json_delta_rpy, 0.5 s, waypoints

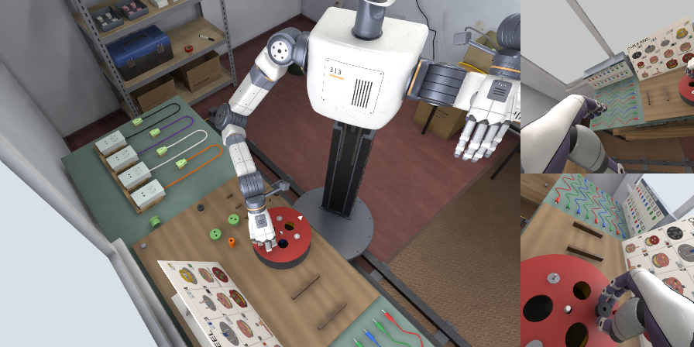R 489 -103 106, -1 0 -100, 75 67 -1, 18, tips 13 29 124, 25 63 126, 6 62 125, -10 40 59, -22 40 53. L 250 300 569, 0 0 -100, -100 0 0, 96, tips 15 12 123, 21 -106 124, 4 -106 125, -13 -107 122, -28 -104 102. Base. Camera 908 165 1177, -49 -32 -81, -46 89 -7

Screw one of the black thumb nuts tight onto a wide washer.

{"right": {"position": {"x": 0.3, "y": 0.4, "z": 0.5}, "rotation": {"roll": 0.1, "pitch": -0.1, "yaw": 8.8}, "grip": 0.35, "thumb": {"thumb_x": 1.6, "thumb_y": -7.1, "thumb_z": 0.0}, "index": {"index_x": -1.0, "index_y": 8.1, "index_z": 0.0}, "middle": {"middle_x": -0.3, "middle_y": 7.2, "middle_z": 0.0}, "ring": {"ring_x": 0.0, "ring_y": 0.0, "ring_z": 5.2}, "little": {"little_x": -0.1, "little_y": 0.1, "little_z": 2.9}}, "left": {"position": {"x": 0.6, "y": -0.1, "z": -0.1}}, "base": {"forward": 0.6, "left": 0.1, "turn_left": 0.0}}
